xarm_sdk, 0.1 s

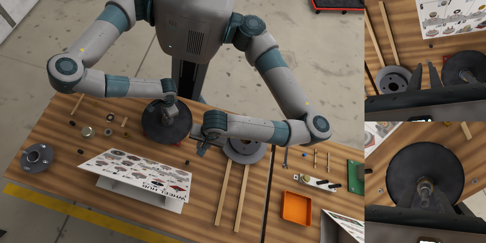R 377 1 95, 1 0 -100, -70 -71 0, 53. L 504 199 202, 0 0 -100, 0 -100 0, 20. Base. Camera 781 140 1044, -39 -6 -92, -29 96 6
right.set_servo_cartesian([376.5, 0.9, 95.3, -179.7, -0.2, -44.7])
right.set_gripper_position(349)
left.set_servo_cartesian([504.4, 199.2, 202.1, -179.9, 0.0, 0.2])
left.set_gripper_position(130)
base.move(0.0, 0.0, 0.0)

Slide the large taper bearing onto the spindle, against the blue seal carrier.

right.set_servo_cartesian([376.6, 0.9, 93.6, -179.8, -0.2, -44.6])
right.set_gripper_position(422)
left.set_servo_cartesian([504.7, 199.2, 201.9, -179.9, 0.1, 0.2])
base.move(0.0, -0.1, 0.0)
